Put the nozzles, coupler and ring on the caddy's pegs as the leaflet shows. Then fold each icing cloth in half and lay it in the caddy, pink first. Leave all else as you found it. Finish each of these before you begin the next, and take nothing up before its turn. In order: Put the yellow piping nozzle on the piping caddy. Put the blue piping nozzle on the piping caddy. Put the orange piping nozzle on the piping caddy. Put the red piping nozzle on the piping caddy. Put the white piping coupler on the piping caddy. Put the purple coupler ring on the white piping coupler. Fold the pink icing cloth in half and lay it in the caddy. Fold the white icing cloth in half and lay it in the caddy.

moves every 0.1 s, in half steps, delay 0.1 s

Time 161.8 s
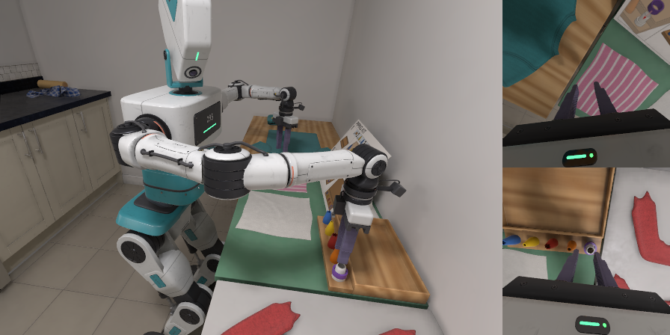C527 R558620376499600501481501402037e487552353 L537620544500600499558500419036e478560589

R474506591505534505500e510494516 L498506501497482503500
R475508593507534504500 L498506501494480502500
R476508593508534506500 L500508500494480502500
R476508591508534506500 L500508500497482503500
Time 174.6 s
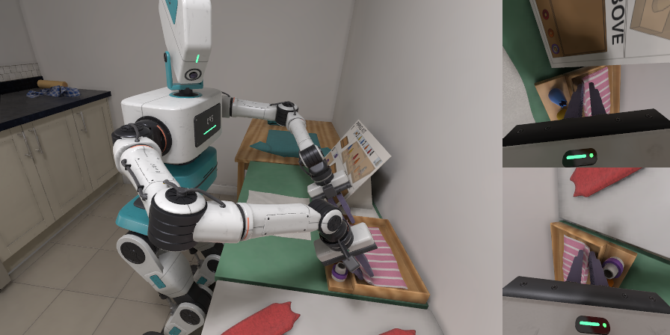C527 R577633371559579516420559510015e468565334 L584634424557581483581441490015e533566509

R466454505501500510500 L462454504501500510500
R452444506502500516500 L450444507502500516500
R435442511502500524500 L435442511502500524500
R421446521504500530521 L422444518504500530521
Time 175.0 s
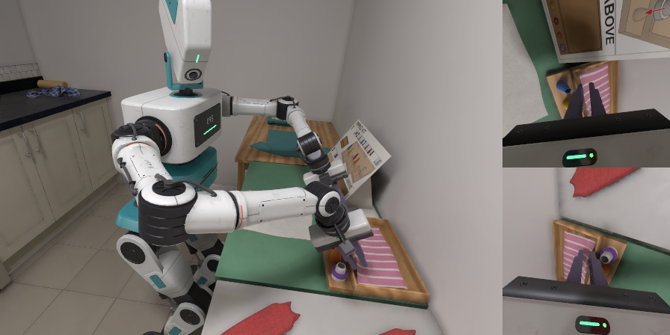C527 R568622373551584516414550511015e464558331 L574622426548586483586450490015e533558512

R415462540504500532500e496462501 L416462536502502532500
R416482557504502532500 L417482555502502531500
R423504571503502528500 L427504570501502527500
R432520580502502522500 L435522577498502523500
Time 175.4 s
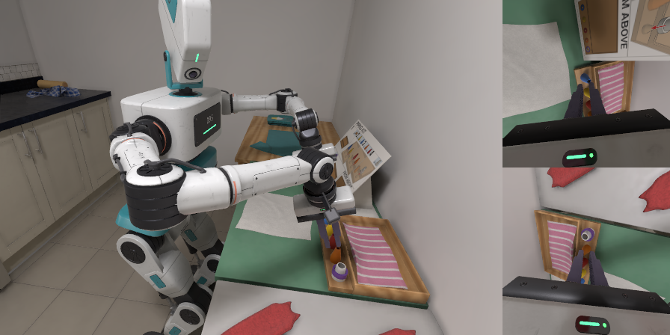C527 R549615383532593518405530513024e464552332 L556615435528595484595470488028e533556523

R437528582501502520500 L440530580497504521500
R437530582501502518500 L441530581499504521500
R436530581503502518500e531494523 L440530580499502521500
R438528580503502518500 L440532580499502521500
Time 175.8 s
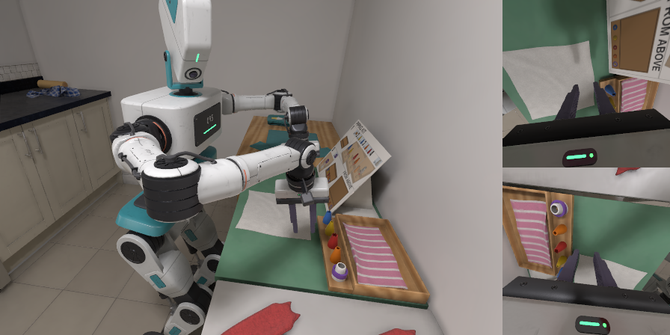C527 R537621399520596518403517515036e469552335 L545620451515597481598483486036e530559538

R443526577503502518500 L443530577499504519500
R446526570503502518500 L450526569498504517500
R458518554501502512500 L462520553500502515500
R474512536502500508500 L474512536501500510500
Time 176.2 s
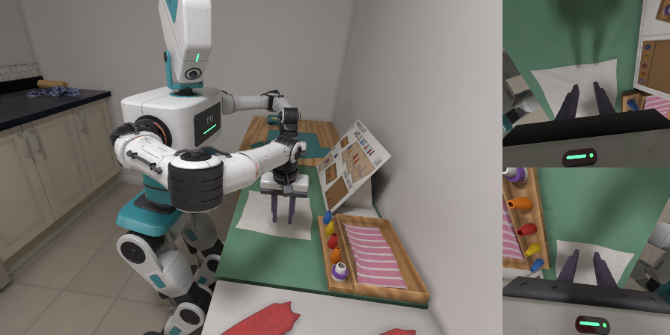C527 R524627416507598519401503517036e477552341 L532626467501598480599496484036e522564556

R488506518 L486506518
hold
R500500500
hold
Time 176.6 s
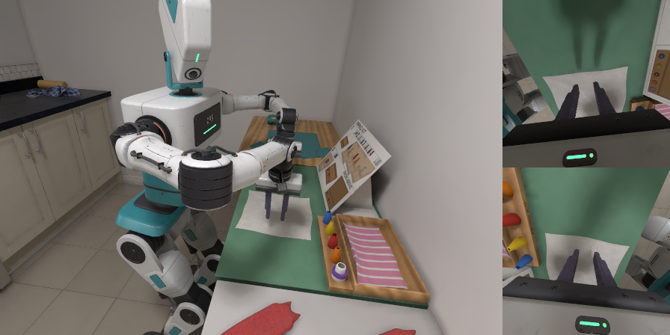C527 R520628421503598520401500517036e479552343 L529628472497598480599500484036e519565560

R500502500 L500502500
R499514498 L502516499498502501500
R499530496 L501530498
R499540496 L501540498500502500500
R499542496 L501542498
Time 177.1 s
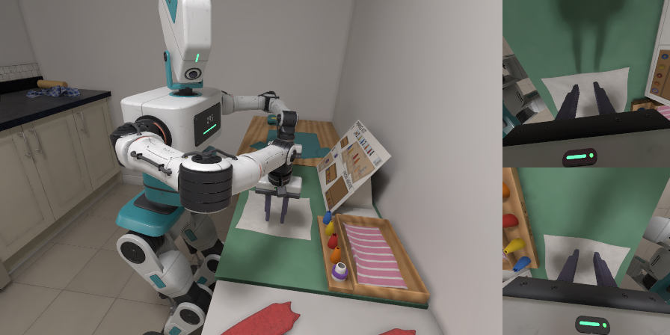C527 R520632420503598520401500517036e479554343 L529632472496598479599500483036e518566560

R499532498 L502534499
R499524498500502500500 L502524499
R500520500 L500520500e500500500
R500518500 L500516500
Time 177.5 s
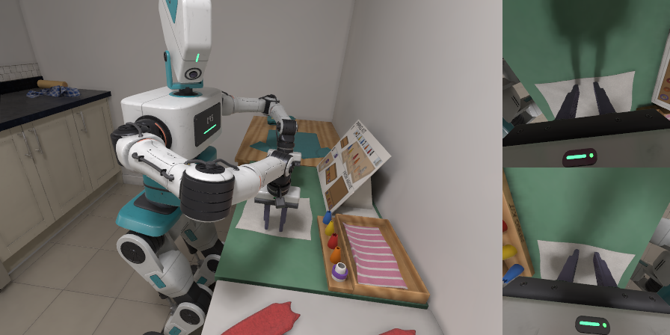C527 R520639420503598520402500517036e479558343 L529639472496598479598500482036e519570560

L500508500
L500504500
hold
R500502500500500500490 L500502500500500500490
R500502500500500500490 L500502500500500500490
R500502500500500500490 L500502500500500500490
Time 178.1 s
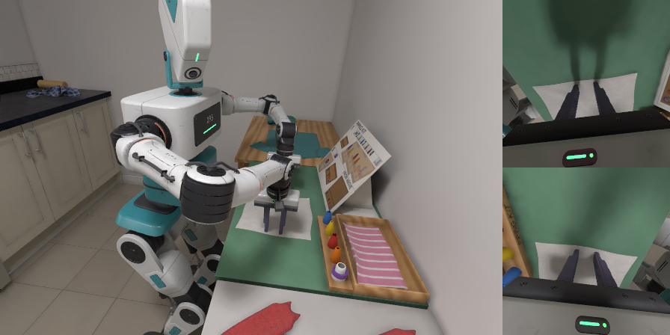C527 R520641420504598520402500518036e480559343 L530641472496598479598500483036e519570559

hold
R500502500500500500490 L500502500500500500490
R500502500500500500490 L500502500500500500490
R500502500500500500490 L500502500500500500490
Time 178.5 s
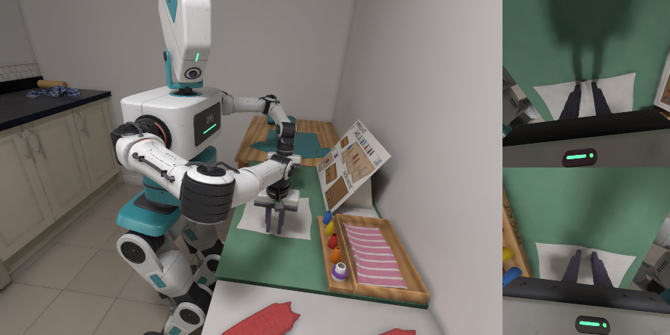C527 R520641420504598520402500518017e480559343 L530641472496598479598500482026e519570559

R500502500500500500492 L500502500500500500490
R500502500500500500492 L500502500500500500492
L500502500500500500492
R500502500500500500495 L500502500500500500495
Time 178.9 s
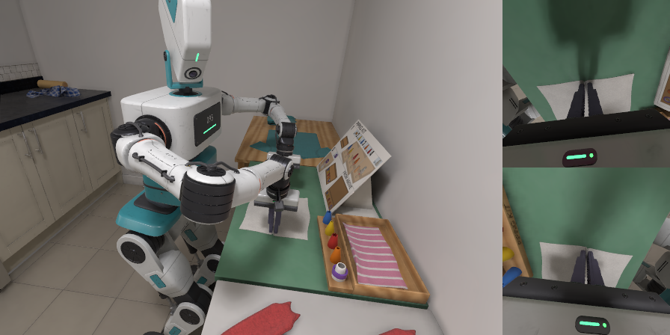C527 R520641420504598520402500518006e480559343 L529641472497598479598500482008e519570559

hold
hold
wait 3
R500482500 L500482500
R500460500499500498500 L501460502499500498500
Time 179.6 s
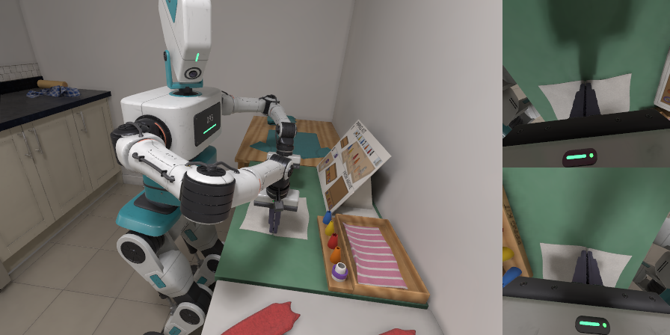C527 R520641420504598520402500518002e480559343 L529641472496598479598500482002e519570559

R500436500499498496500 L501436502498500494500
R500418500498498494500e488454495 L500418500498500494500
R499410498498500494500e487450497 L500410500500500494500
R499410498498500494500e484454496 L500408500500500494500
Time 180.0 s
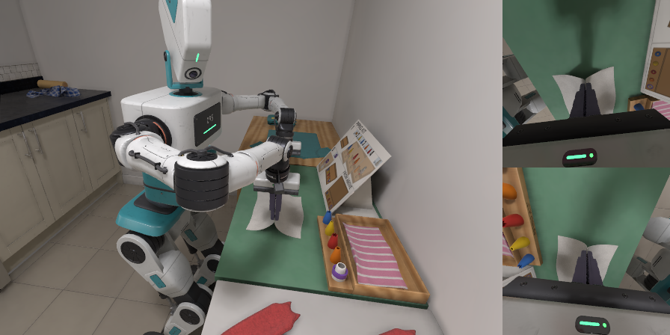C527 R520625420508598520402504517002e478552342 L530625472501598478598496483002e518565561

R502408499500500494500e485458498 L502408499500500494500
R503408497498500492500e485458500 L503410497500500494500
R511412485497500490500e480464495 L509414485499498490500
R521420470499498488500e472470489 L517418471499498488500
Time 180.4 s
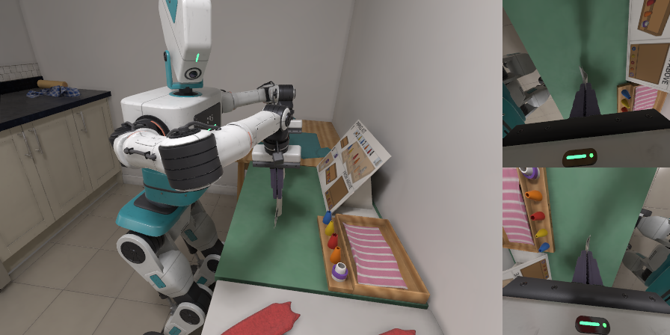C527 R521605419514597519402511517002e474542341 L530605471506597478598490483002e519556560

R533434450498496486500 L529434451500498485500
R545452435497498482500 L539452436502496483500
R553474424497498482500 L546472424501496481500
R556490420497496482500 L550490421499496480500
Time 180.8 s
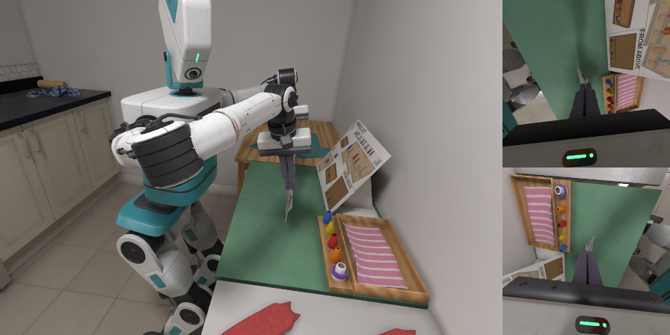C527 R529591407525595518404522515002e467538337 L537591459518596479597479485002e524547548

R558498419497496482500 L552498421499496480500e521482429
R562500420497498482500 L556500421499496480500e516484428
R568500427497498480500 L564500428499496480500e512490435
R574500435497498480500 L573502438499498480500
